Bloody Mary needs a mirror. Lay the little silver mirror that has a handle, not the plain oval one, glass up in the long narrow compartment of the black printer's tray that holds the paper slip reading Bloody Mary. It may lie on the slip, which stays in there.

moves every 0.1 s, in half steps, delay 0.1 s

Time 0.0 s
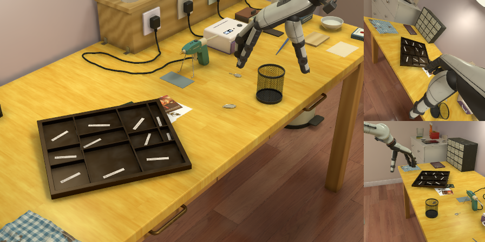C534 R557668560500600500403500525136t521485675i530648677m506649678r482650673l460647646e684582518

hold
Ri499500500m500498500
Ri497500500m500473498r500485502l500497502
Ri494500500m501437479r501441491l502469509
Ri493500499m502425446r502417458l509424494
Rm503449441r503434425l510416453
Rm502481460r501474440l505452435
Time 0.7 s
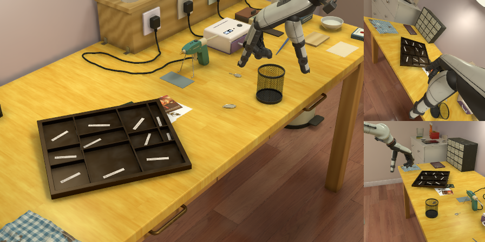C534 R557668560500600500403500525099t521484675i522644678m508566626r484561626l468566634e684582518

Rm501496486r501495474l502489452
Rm500499491r501500497l500501485
Ri500501500r501500495l501501494
R497502510t500506501i500496500
R494506527500502500500t500511501i500490500
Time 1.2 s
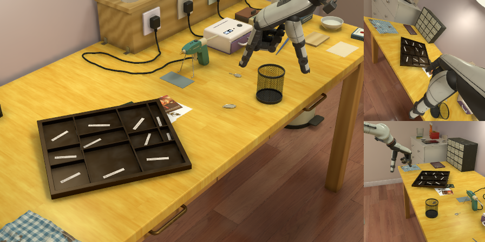C534 R557668561500600500403500525094t522486676i522642678m509562606r486557595l470555586e683582518

R490512546500510500500t500513501i500488500
R488518558500518500500t500513500i500489500r500500499
R485518563500524500500t500512500i500488500
R485518563500530502500t500512500i500489500
R485518563502536502500t500512500i500489500
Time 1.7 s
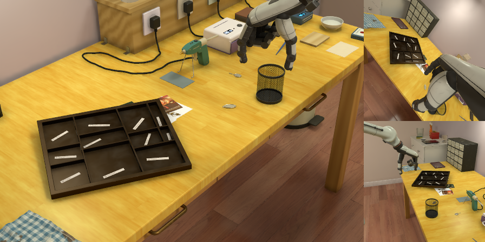C534 R554672575500600499408501539065t522506677i522623678m509562606r486557594l470556585e676581521

R487518562502536502500t500511500i500488493
R487518562502536500500t500509498i500488487
R487518562504536499500t500509493i501489480
R486520560504536501500t500510485i502490486
R486520560504538501500t500507486i502490493
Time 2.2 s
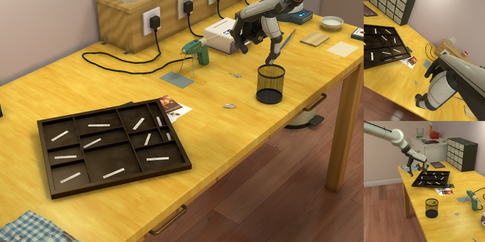C534 R550678593500600498428501570034t522526669i523600658m509562606r486557594l470556585e663581527

R486520560504538499500i501490499
R486520560502536500500t501507492i501489500
R488520562502536502500t502512494i500495500
R488520560504536501500i500495500
R488522558504536499500t501507499i500497500
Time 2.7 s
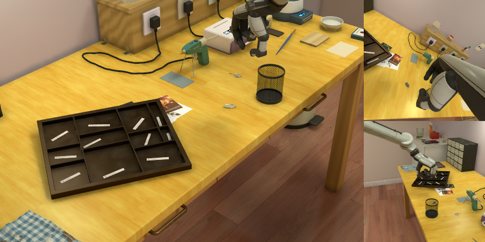C534 R546684610500600498456501590014t524539655i525589657m509561606r486557594l470556585e650584535

R488524558504536499500t501507500
R488524560502536500500t501500499i501496498m500500499r500500499l500500499
R488524560502536500500t501506497i502490495m500500496r500500496l500500497
R490524558504536499500t500502500i500500499m500501500r499500500l500499500
R492526556504536501500t500502500i500500501r500500501l500500501
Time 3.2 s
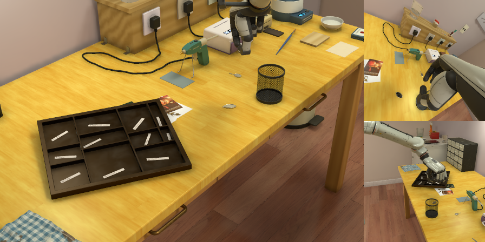C534 R543692626500600499489501599004t525546653i526581654m509561603r486557592l470555583e635591544

R492528556502536502500t500507498i500496498m500500498r500501498l501501498
R490530558502536500500t499501501i499502501m500500501r500500501l501500500
R492530556502536500500
R493530553502536500500t500497502r500500502
R495532553502534500500l500500501
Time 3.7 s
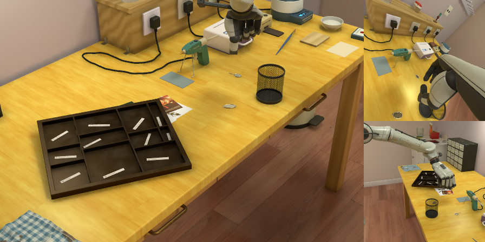C534 R540699640500600499520501598004t524548654i525585656m509562605r486557594l470555584e623600553

R493536553502534500500
R495538551502536502500
R497540549502536500500
R499544549502534500500
R501552548500530500500
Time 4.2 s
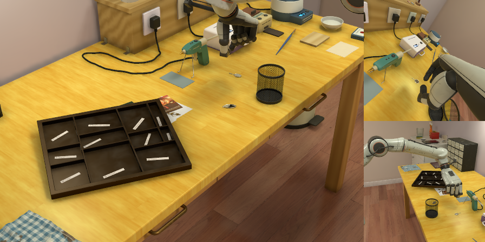C534 R539710655500600500552500585005t524547655i525586656m509562605r486557594l470555585e610619565

R504556542500522502500
R507554535502512502500
R505542523502504500500
R506530513
R505518505i500501500m499500500
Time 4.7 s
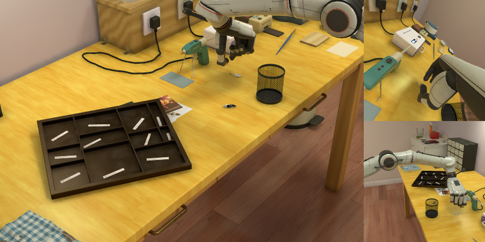C534 R540725665501600500564500577005t524547655i525586656m509562605r486557594l470555585e603640574

hold
hold
hold
Ri501500500
hold
R502494498
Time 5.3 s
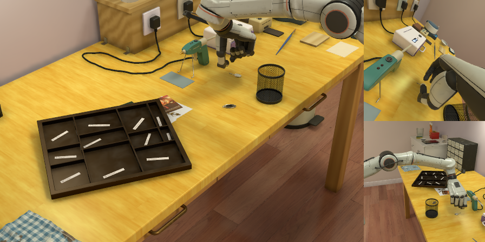C534 R540726665500600500564500577006t524547655i526586656m508562605r486557594l470555585e603640574

hold
hold
Ri499500500m501500500
hold
R504500497
R506508501
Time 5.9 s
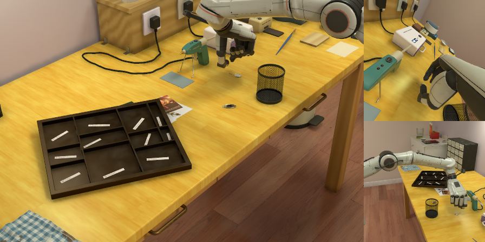C534 R540725665500600500564500577006t524547655i526586656m509562605r486557594l470555585e603640574

R509518505500502502500
R511526507
R513530506500502500500
R511530505500504500500
R508530503
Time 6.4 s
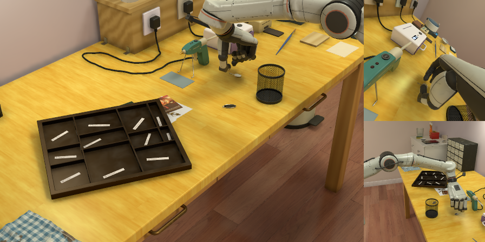C534 R542731666500600500565500576006t524547655i526586656m509562605r486557594l470555585e604641575

R506526501
R506522501
R504512499
R502508500
hold
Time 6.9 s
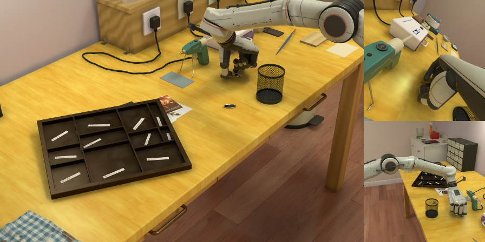C534 R544738667500600500566500575006t524547655i526586656m509562605r486557594l470555585e603644577

Ri499500501
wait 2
Rt500503500i500498501
R501502496t500505500i500496501
hold
R501502496t500504500i500496501
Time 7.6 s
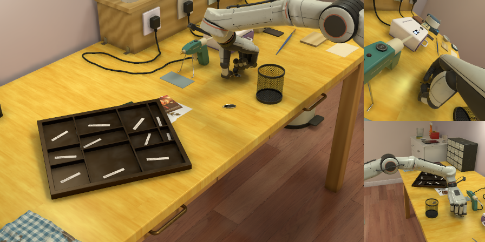C534 R543738667500600500566500575000t524551654i526582656m509562605r486557594l470555585e603644577

Rt500503500i500496501
Rt500503500i501496500
Rt500503500i501495500
Rt500504500
Rt500504500i500496501
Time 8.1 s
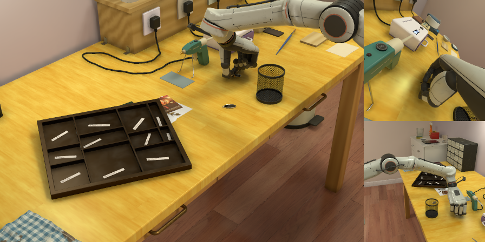C534 R543738667500600500566500575000t524555655i527577656m509562605r486557594l470555585e603644577

R502500498t500499500i499501501
R502496498t500502498i500498499m500500499r500500499l500500499
R501490496t501506497i501495497m500500496r500500496l501500496
R502480498t501508497i501493497m500499495r500500496l501501496
R500474498m500500495r500500496l501501496
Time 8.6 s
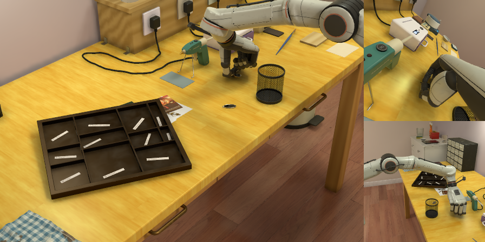C534 R543736667500600500566500575000t524557655i527576656m509562602r486557590l470556581e603643576

R502474498m500500495r500500496l501501496
R502474498t501508496i501492496m500500496r500500496
R502474500m500500496r500501496l500501497
R502476500m500500496r500501496l500501497
Rm500500496r500501496l500501497
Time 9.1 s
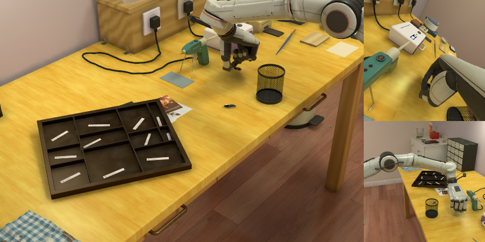C534 R543730667500600500566500575000t524557655i526575657m509562594r486557584l470558576e604640576

R502494498m500500496r499501496l500501497
hold
Rm500502498r499502498l500501498
R500496498
R495484491500498500500
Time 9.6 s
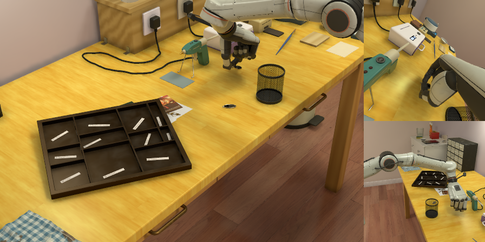C534 R543729667500600500566500575000t524557655i526575657m510563590r486559580l469559572e604640576

R489472481500494500500m500501499r500502499
R479468469500484502500
R474474459499476504500
R472478459497470506500
R475482463495466509500
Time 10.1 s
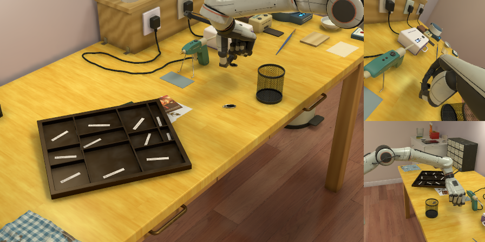C534 R537723659497600498551503586000t524557655i526575657m510564589r486561579l469559572e606628570

R477488465495466509500
R477488465497466508500
R477488465497466506500
R477488465497466506500
R477490465497466508500
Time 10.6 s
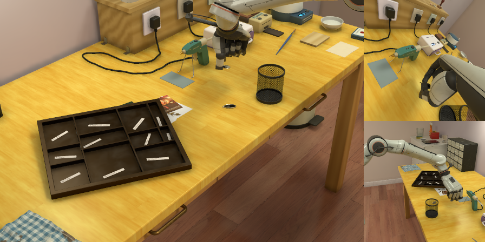C534 R530720649492599493521508597000t524557655i526575657m510565589r486561579l469559572e612616564

R477492465495466509500
R475492467495466509500
R475492467497466508500
R477492467497466508500
R477492465495466509500
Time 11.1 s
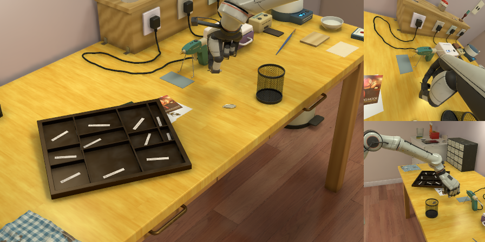C534 R523719641489599488491511599000t524557655i526575657m510565589r486561579l469559572e615611562

R475494465495466507500
R473494465495466507500
R475496465495466509500
R475496467495466509500
R475494467495466509500
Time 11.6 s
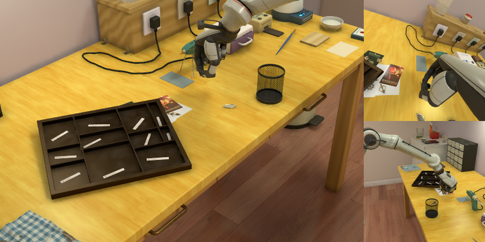C534 R515718630488597480456513589000t524557655i526575657m510565589r486561579l469559572e618608561

R475494467493466509500
R475494467493466509500
R475496467495466509500
R473496465495466509500
R473498465495466509500
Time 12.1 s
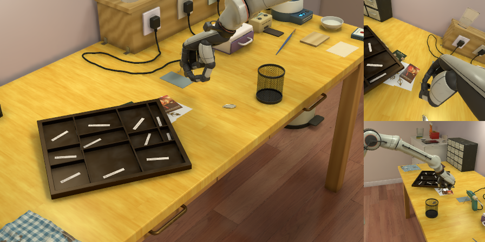C534 R507717621489596473429512570000t524557655i526575657m510565589r486561579l469559572e617609562

R473498465493466509500
R473498463493466509500
R473498465495464509500
R473496465495466509500
R473498465493466509500
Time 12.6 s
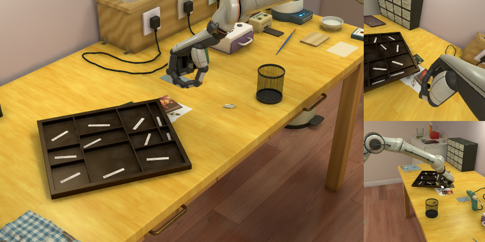C534 R501717612493595468411509546000t524557655i526575657m510565589r486561579l469559572e614614565

R473500463493466509500
R473500463493466509500
R473500463495464509500
R473502463495466509500
R473504463493466507500
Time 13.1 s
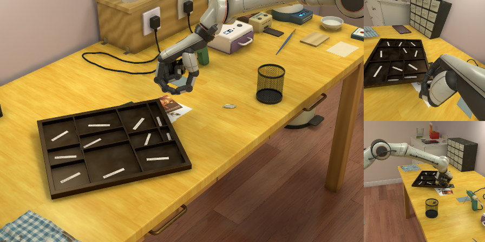C534 R493717602498593463401503514000t524557655i526575657m510565589r486561579l469559572e608623568

R470504462493466507500
R468506460495468507500
R468510456497474506500
R472514457497484505500
R479514469496492503500
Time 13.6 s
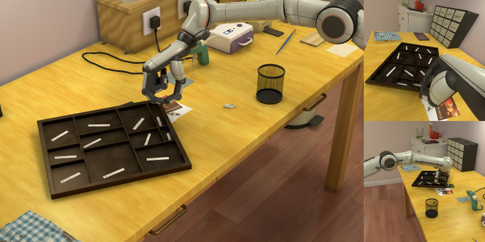C534 R483719590504592460401497485000t524557655i526575657m510565589r486561579l469559572e598644570

R487514482
R495510491
hold
hold
hold
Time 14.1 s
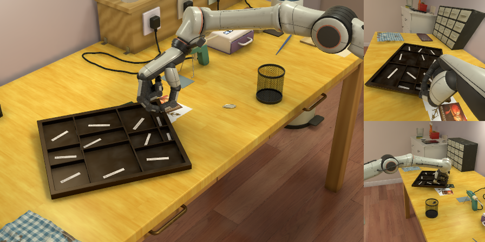C534 R481722588504591459401497484000t524557655i526575657m510565589r486561579l469559572e597648569

hold
R500508502500502502500
R501516504
R500522502
R500520500
R502516500
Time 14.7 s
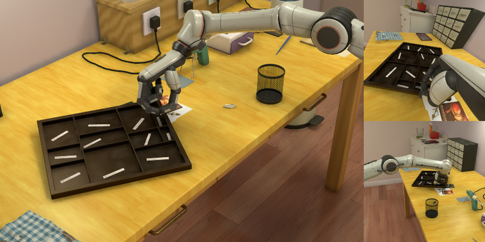C534 R481726588503591459401496485000t524557655i526575657m510565589r486561579l469559572e597650570

R502510500
hold
hold
hold
Rt501504498i501496498
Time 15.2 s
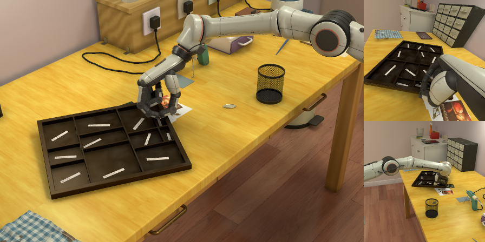C534 R481728589503591459401496485000t524557655i526575657m510565589r486561579l469559572e597651570

Rt500501500i500499500
Rt500499500i500501500
Rt500498500i500503500m500500501r500500501l500500501
Rt500493500i499508500m500500503r500499502l500499502
Rt500488500i498512500m500497510r500497509l501497508
Rt500489500i498511500m499497511r500498506l501498505
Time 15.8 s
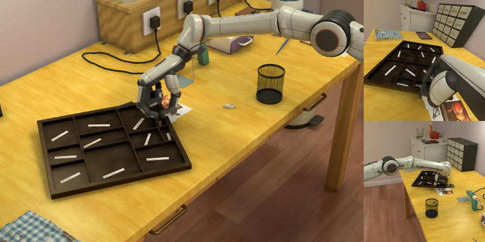C534 R481728589503591459401496485000t524554655i526579657m510564590r486560580l468559573e597650570

Rm499497507r500496506l501498507
Rm500499505r500498505l501499506
Rm500500503
Rm500501503r500500503
Rm500501502r500501502
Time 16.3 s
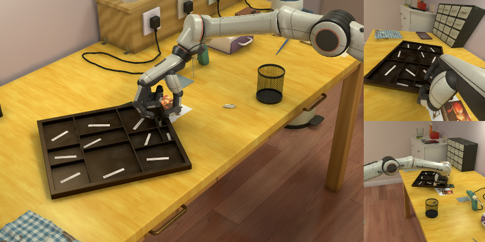C534 R481728589503591459401496485012t524542655i524591657m509561603r486556592l470555584e597650570

R502492500i500500499m500501502r500501502
R502480500
R504464499
R506452499
R510440499
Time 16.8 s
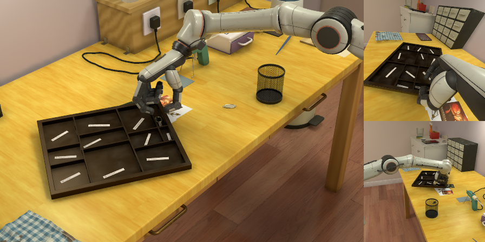C534 R481723589503591459401496485012t524543655i525591656m509562605r486557594l470556584e597648570

R514430500
R520426501
R525434503
R527446502
R525460503
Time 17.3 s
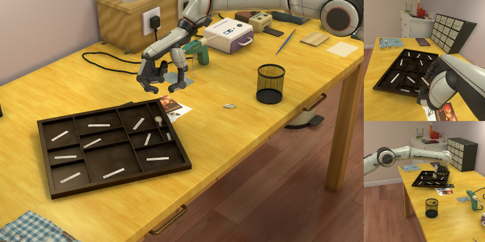C534 R486704589502591460401496485012t524543655i525591656m509562605r486557594l470556584e602633568

R518474501
R510488501
hold
hold
hold
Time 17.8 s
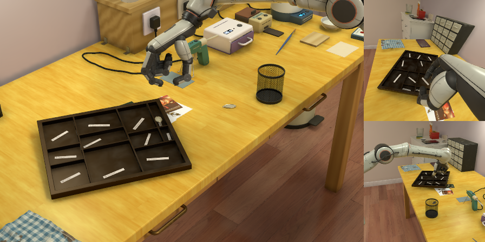C534 R488701590503591459401496485012t524543655i525591656m509562605r486557594l470556584e604630568

hold
hold
hold
hold
hold
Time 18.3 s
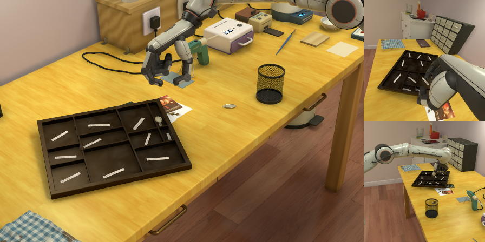C534 R489701590503591459401496485012t524543655i525591656m509562605r486557594l470556584e604631568

hold
hold
hold
hold
hold
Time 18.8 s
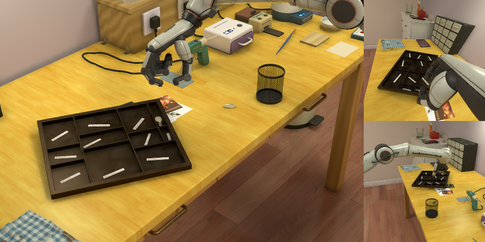C534 R489701590503591459401496485012t524543655i525591656m509562605r486557594l470556584e604631568

done
